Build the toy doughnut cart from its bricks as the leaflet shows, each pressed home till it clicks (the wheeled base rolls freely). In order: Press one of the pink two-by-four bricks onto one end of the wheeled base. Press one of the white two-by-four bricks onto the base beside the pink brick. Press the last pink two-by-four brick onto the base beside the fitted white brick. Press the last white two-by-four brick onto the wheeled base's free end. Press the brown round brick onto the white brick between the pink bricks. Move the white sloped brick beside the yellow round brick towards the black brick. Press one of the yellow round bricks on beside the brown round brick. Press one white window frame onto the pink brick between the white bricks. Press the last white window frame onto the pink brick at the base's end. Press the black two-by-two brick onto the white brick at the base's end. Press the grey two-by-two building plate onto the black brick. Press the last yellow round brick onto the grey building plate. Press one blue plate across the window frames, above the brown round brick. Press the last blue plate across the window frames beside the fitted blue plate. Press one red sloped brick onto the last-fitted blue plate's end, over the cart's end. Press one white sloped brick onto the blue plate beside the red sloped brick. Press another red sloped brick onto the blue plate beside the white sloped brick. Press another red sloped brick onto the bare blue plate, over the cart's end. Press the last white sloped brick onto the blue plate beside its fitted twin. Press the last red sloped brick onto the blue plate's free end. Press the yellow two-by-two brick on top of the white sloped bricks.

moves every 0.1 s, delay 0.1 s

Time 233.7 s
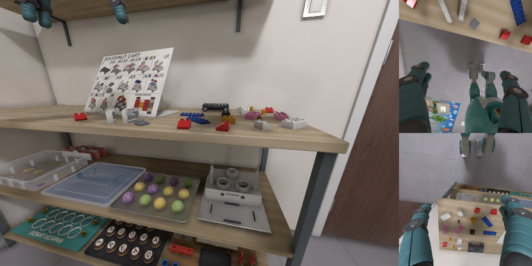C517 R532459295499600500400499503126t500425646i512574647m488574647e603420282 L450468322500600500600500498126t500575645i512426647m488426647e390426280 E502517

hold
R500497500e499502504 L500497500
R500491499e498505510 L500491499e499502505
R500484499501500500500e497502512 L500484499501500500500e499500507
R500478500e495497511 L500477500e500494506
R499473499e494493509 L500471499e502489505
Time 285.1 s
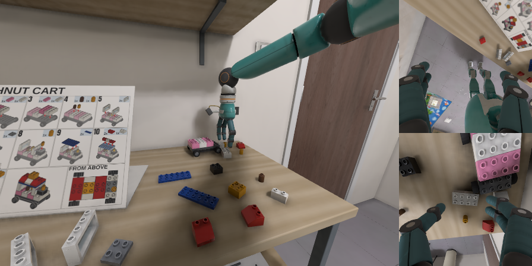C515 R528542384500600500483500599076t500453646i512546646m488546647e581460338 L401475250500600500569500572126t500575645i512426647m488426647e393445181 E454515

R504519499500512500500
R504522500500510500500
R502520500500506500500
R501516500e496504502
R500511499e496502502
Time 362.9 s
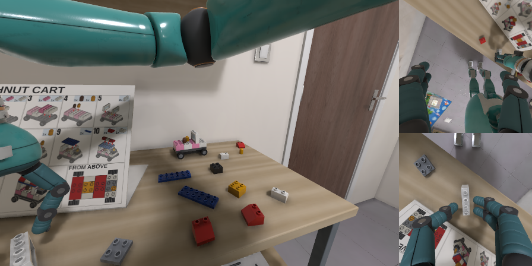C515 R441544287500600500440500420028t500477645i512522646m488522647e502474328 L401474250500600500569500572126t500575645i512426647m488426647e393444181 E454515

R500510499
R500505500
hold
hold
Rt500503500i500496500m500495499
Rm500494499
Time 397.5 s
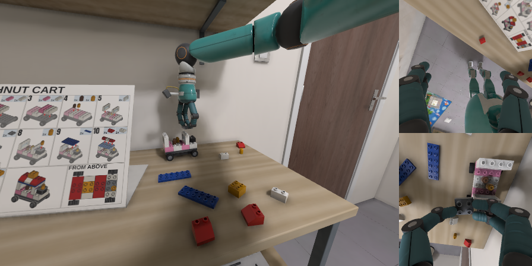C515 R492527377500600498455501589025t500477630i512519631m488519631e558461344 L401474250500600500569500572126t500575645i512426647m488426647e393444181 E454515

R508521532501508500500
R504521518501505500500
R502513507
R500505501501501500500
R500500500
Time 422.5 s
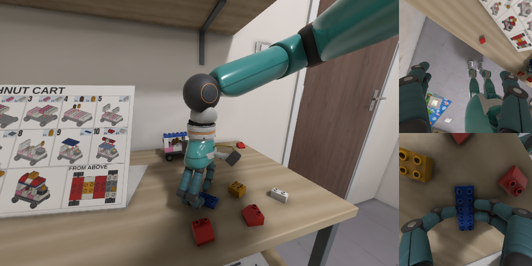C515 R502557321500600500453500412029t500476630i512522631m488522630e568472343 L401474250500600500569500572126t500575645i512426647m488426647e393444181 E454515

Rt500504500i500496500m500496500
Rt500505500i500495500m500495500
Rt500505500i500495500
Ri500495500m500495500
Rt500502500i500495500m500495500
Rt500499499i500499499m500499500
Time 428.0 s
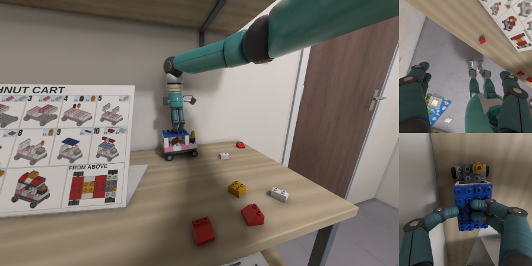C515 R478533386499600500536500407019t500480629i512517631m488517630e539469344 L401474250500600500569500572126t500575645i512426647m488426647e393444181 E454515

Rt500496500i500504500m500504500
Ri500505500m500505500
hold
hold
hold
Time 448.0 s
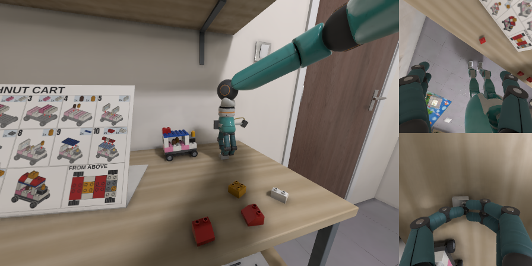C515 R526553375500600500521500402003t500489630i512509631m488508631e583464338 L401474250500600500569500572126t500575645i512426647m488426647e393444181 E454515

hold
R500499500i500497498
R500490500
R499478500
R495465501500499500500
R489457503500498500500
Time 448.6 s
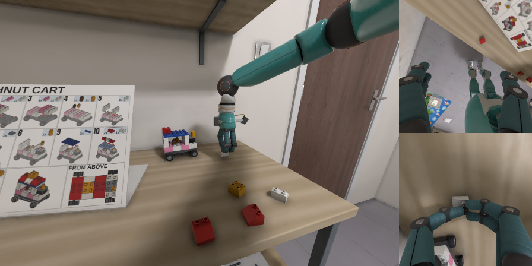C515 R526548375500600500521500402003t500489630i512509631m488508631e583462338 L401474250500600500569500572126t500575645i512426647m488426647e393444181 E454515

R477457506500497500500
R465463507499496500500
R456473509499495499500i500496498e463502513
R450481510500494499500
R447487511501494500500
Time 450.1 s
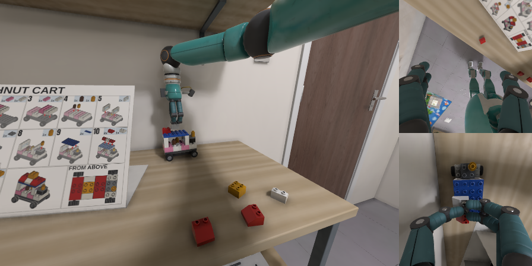C515 R477525384501600499538499407003t500489630i512509631m488508631e539466343 L401474250500600500569500572126t500575645i512426647m488426647e393444181 E454515

R499506498502500502500
R499507499
R499505500
R499503500
R499502499
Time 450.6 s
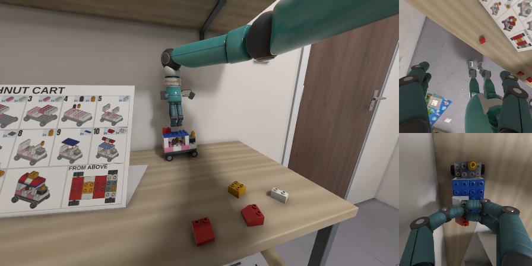C515 R477528384499600501538502407003t500489630i512509631m488508631e540468344 L401474250500600500569500572126t500575645i512426647m488426647e393444181 E454515

hold
hold
hold
Rt500502499i500498499m500499499
Rt500500501i500499500m500499500
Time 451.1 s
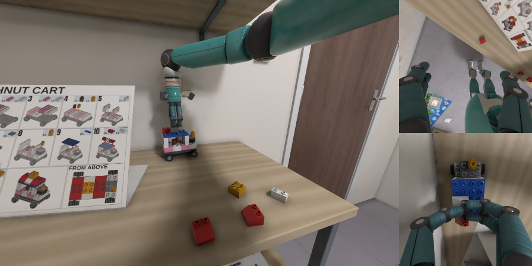C515 R477528384499600501538502407003t500489630i512509631m488508631e540468344 L401474250500600500569500572126t500575645i512426647m488426647e393444181 E454515

Rt500498500i500502500m500502500
Rt500497500i500503500m500503500
Rt500495500i500506500m500507500
Rt500496500i500506500
hold
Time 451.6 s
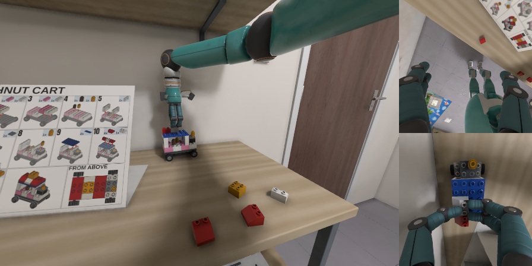C515 R477528384499600501538501407010t500485630i512512631m488512631e540468344 L401474250500600500569500572126t500575645i512426647m488426647e393444181 E454515

Rt500500499
Ri500500499
hold
R500500499499501500500t500499500i500501500m500501500
R501500498499502500500i500501500
R501502497499502499500
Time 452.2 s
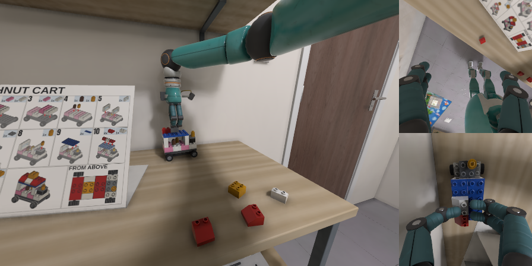C515 R477528383499600500537501407015t500484629i512515631m488515631e540468344 L401474250500600500569500572126t500575645i512426647m488426647e393444181 E454515

R501505498
R500507499
R501507500e501499500
R501510500500500500500
R501510501t500498502
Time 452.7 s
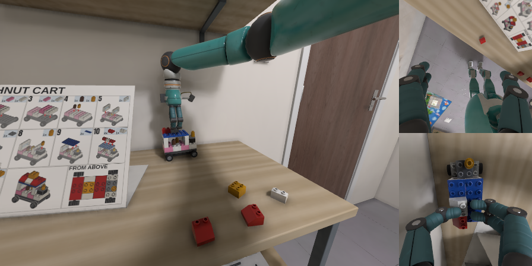C515 R477530383500600500536501407014t500485627i512516631m488516631e540468344 L401474250500600500569500572126t500575645i512426647m488426647e393444181 E454515

R501512500t500497504
R501514499t500496505
R501514498
Rt500496507
hold
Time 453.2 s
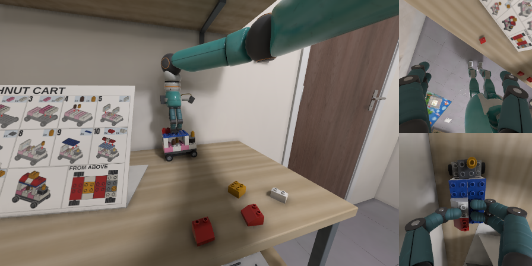C515 R476531384499600501535502406014t500485625i512516631m488516631e540468344 L401474250500600500569499572126t500575645i512426647m488426647e393445182 E454515

R503513498t500495508
Rt500494509
Rt500494510
Rt500493510
R503510498t500493511 L500503498
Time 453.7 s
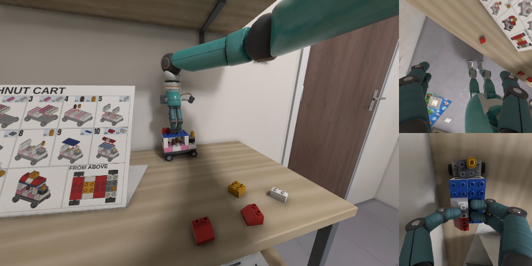C515 R476531384498600502535502407014t500485626i512516631m488516631e540468344 L401474250500600500569499572126t500575645i512426647m488426647e393445182 E454515

R503505498t500492511 L501510491e501496484
R502503498t500492511 L502519483e502494472
Rt500491510 L503526475e503497464
R501500499 L504533469e503503460
R501489500t500492507 L504535466e505506458
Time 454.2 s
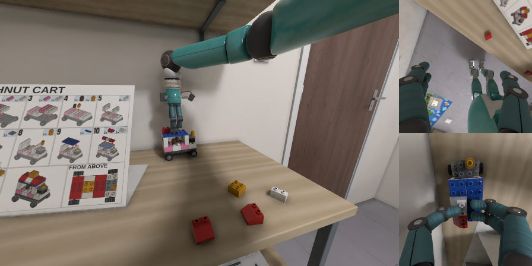C515 R477529383499600501535501407016t500483632i512516631m488516631e541468344 L402484241500600500569500572126t500575645i512426647m488426647e393444171 E454515

R500476497499501499500t500499500i500499500m500499500 L504538466e506510459
R497461490500502500500t500504495 L504534467
R495464475500506500500t500506493 L504529471
R493479458500512500500t500504495 L503522479
R494493447500517500500e512490500 L502514488
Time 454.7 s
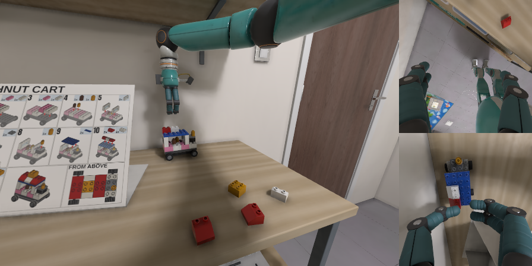C515 R475514375499600501529501404015t500483631i512515631m488515631e543461344 L405501224500600501569499572126t500575645i512426647m488426647e397447150 E454515

R496498442499520500500e513491499 L501506495
R497498441499522500500e508493499
R495499442499524500500e501494499
R488500444499526500500
R479500447499528500500
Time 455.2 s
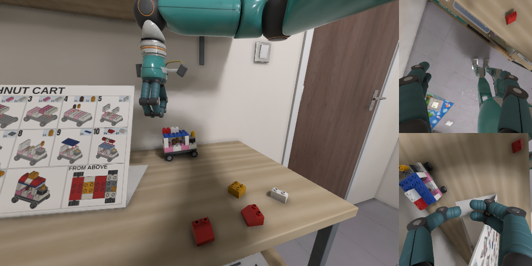C515 R473513344500600501489501401014t500484630i512515631m488515631e548457343 L405504222500600500569499572126t500575645i512426647m488426647e399447147 E454515

R470500450499529500500
R465501454499530500500 L499501500
R461502457499531500500e453498489
R458502459500531500500
R456502462500531500500
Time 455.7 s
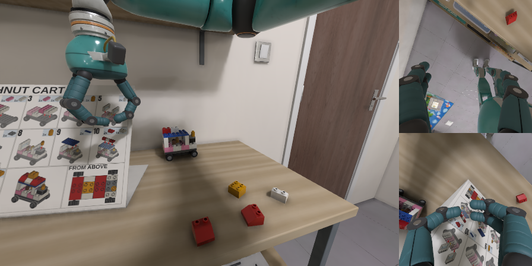C515 R455513318500600500438500421014t500484630i512515631m488515631e528456340 L405504222500600500569500572126t500575645i512426647m488426647e399447147 E454515

R455503463500531500500
R455503464500530500500e453500473
R455504464500529501500e455499469
R455507465500528501500e457502466
R456511466500527501500e458507463
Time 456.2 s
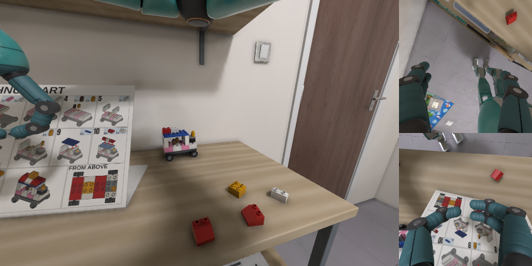C515 R430515297500600500406501467014t500484630i512515631m488515631e501456326 L405504222500600500569500572126t500575645i512426647m488426647e399448147 E454515

R458519467500525501500e462512461
R461527470500523501500e466516460 L500499500500500501500
R469537475500521501500
R478545482500518501500
R486543490500514501500
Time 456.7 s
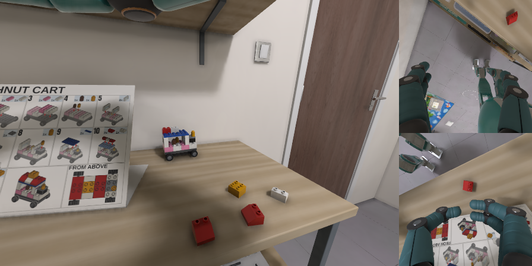C515 R410529281500600500401500511014t500484630i512515631m488515631e481464304 L405504222500600500569500572126t500575645i512426647m488426647e399447147 E454515

R493536495500510500500
R498523498500506500500
R500510499
hold
hold
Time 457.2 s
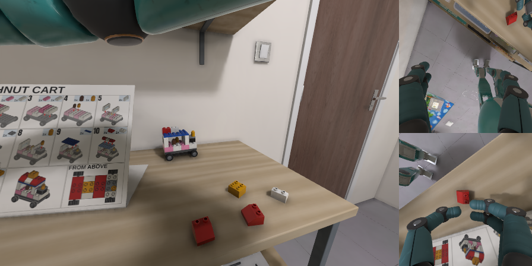C515 R407542279500600500403500524014t500484630i512515631m488515631e478473298 L405504222500600500569500572126t500575645i512426647m488426647e399447147 E454515

R499510500
R499519500
R499522500
R499520500
R500516499
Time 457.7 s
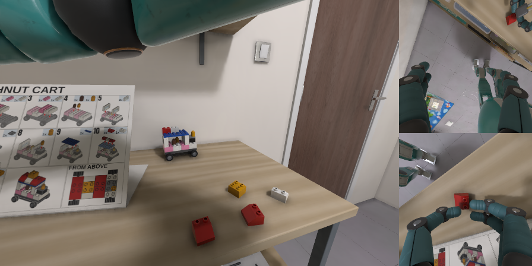C515 R406549279500600500403500524014t500484630i512515631m488515631e477477296 L405504222500600500569500572126t500575645i512426647m488426647e399447147 E454515

R500510500
R500505500
hold
hold
Rt500504500i500495500m500494500
hold
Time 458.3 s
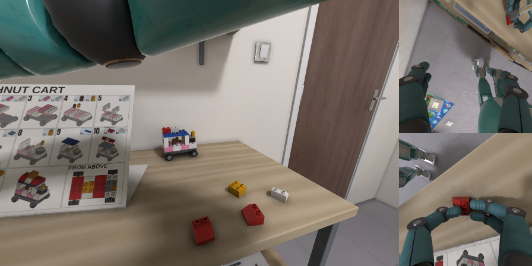C515 R406553279500600500403500524014t500484630i512515631m488515631e477480295 L405504222500600500569500572126t500575645i512426647m488426647e399447147 E454515

Rt500504500i500495500
Rt500504500i500495500m500494499
Ri500495500m500494500
Rt500501500i500498500
Rt500501498i500499498m500499498
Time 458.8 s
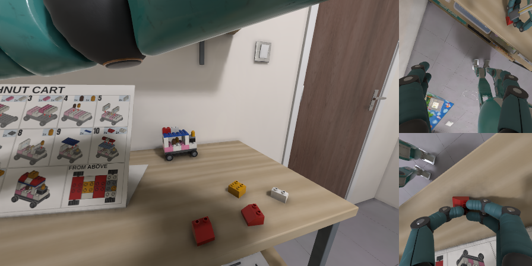C515 R406553279500600500403500524003t500489630i512509631m488508632e477480295 L405504222500600500569500572126t500575645i512426647m488426647e399447147 E454515

Rt500504496i500498497m500498496
Rm500498497
Rt500504498i500497499
hold
Rm500496499
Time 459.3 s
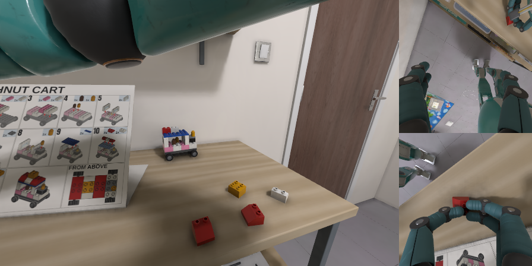C515 R406553279500600500403500524003t500489629i512509630m488508630e477480295 L405504222500600500569500572126t500575645i512426647m488426647e399447147 E454515

hold
R500493500e501492502
R501481501e501484506
R508468504500498500500
R520460510500492500500m500497498
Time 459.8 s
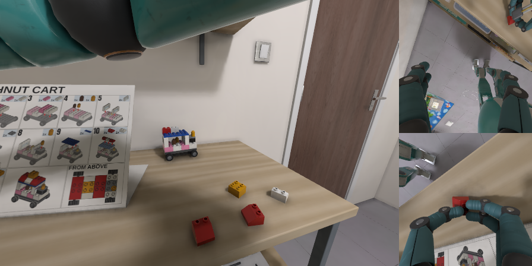C515 R406549279500600500403500523003t500488630i512509631m488508631e477477296 L405504222500600500569500572126t500575645i512426647m488426647e399447147 E454515

R531459515500486500500
R540462519500481500500
R544465521500478499500e535475542
R546466522500475499500t500505497i500496498e538476538
R546469523500472499500e540480534 L500500500
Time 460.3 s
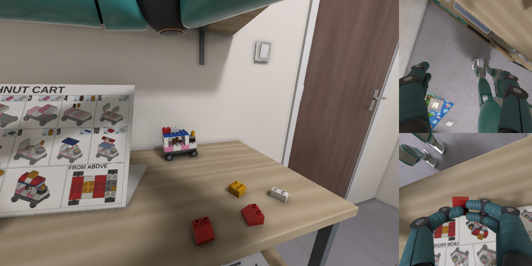C515 R424528287499600501400500496003t500488630i512509631m488508631e491463318 L405504222500600500569500572126t500575645i512426647m488426647e399447147 E454515

R547470525500470499500e543482531
R547475528500469498500e545486528
R547478532500468498500e548490525
R547487536499467498500e551495523
R545495539500466498500
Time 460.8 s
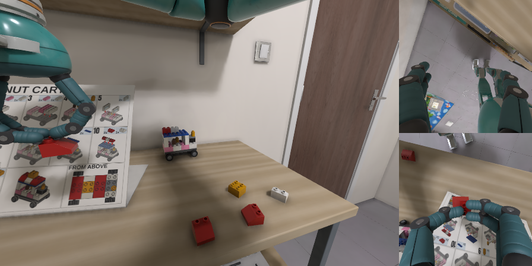C515 R449514302500600501418501443003t500488630i512509631m488508631e516454335 L405504222500600500569500572126t500575645i512426647m488426647e399447147 E454515

R541505542500466498500
R537512544500467499500
R533518547500467499500
R529521547500468499500
R526521550500469499500e533507503
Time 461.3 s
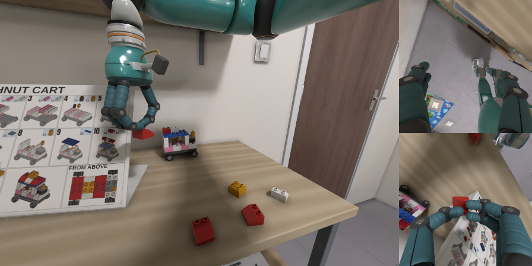C515 R471517325501600502467502406003t500488630i512509631m488508631e543457343 L405504222500600500569500572126t500575645i512426647m488426647e399447147 E454515

R523517553500470499500e527504501
R519510555500472499500e519503500
R516502558500475499500e513501499
R511495558500477499500
R506488558501480499500
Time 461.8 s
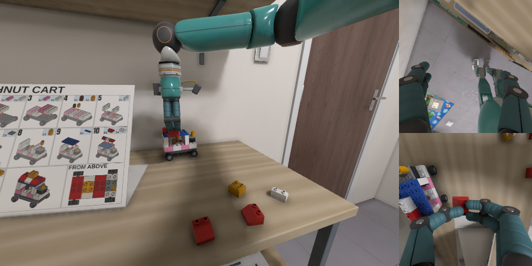C515 R483524354502600501519501402003t500488630i512509631m488508631e556460344 L405504222500600500569500572126t500575645i512426647m488426647e399447147 E454515

R503489557501485499500
R500493556
R500504544501497500500
R500516527501499500500
R500517513
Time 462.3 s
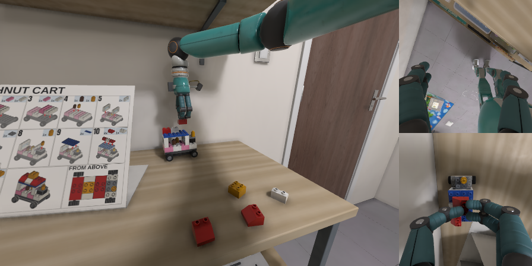C515 R485521384502600502540501408003t500488630i512509631m488508631e548462344 L405504222500600500569500572126t500575645i512426647m488426647e399447147 E454515

R499509504
hold
hold
hold
R499503499
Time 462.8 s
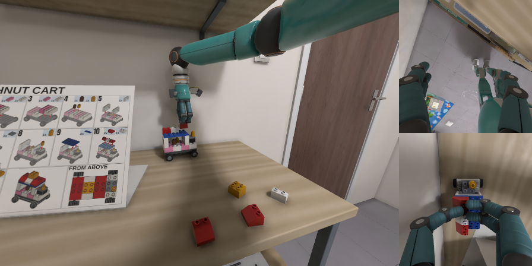C515 R485526387502600502540501408003t500488630i512509631m488508631e546465344 L405504222500600500569500572126t500575645i512426647m488426647e399447147 E454515

R497506499500499500500
R497506499
R498504499
R499503499
hold
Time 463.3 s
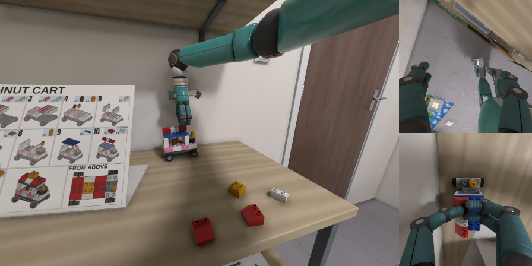C515 R484528387502600502541501409003t500488630i512509631m488508631e545466344 L405504222500600500569500572126t500575645i512426647m488426647e399447147 E454515

R500501500
hold
hold
hold
Rt500503498i500497499m500498499
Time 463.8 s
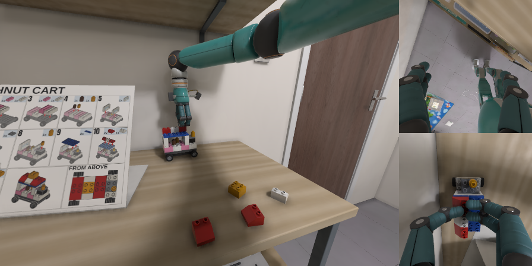C515 R484528386502600502541501409003t500488630i512509631m488508631e545466344 L405504222500600500569500572126t500575645i512426647m488426647e399447147 E454515

Rt500501499i500499499m500499499
Rt500499500i500501500m500501500
Rt500498500i500503500m500502500
Rt500496500i500504500m500504500
Rt500496500i500506500m500507500
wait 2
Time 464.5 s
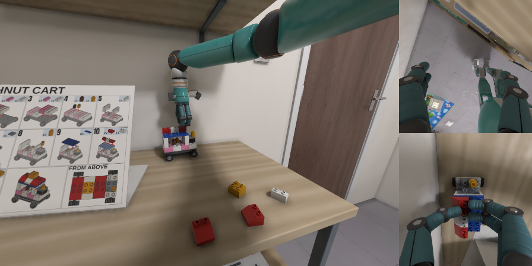C515 R484528387502600502541501409011t500485630i512513631m488512631e545466344 L405504222500600500569500572126t500575645i512426647m488426647e399447147 E454515

hold
hold
R500500500499501501500t500499500i500501500m500501500
R500500498498503501500
R501500497498506501500
R501503498
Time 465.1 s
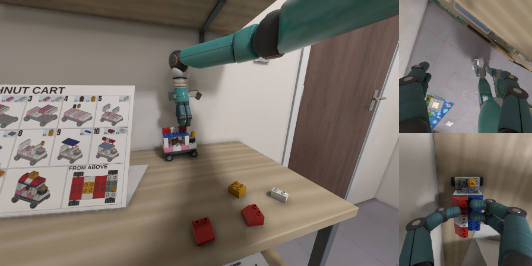C515 R484528386501600501538500408016t500483630i512516631m488516631e545466344 L405504222500600500569500572126t500575645i512426647m488426647e399447147 E454515

R501506499
R500507499
R500508500e500500500
R500510500
R501511500
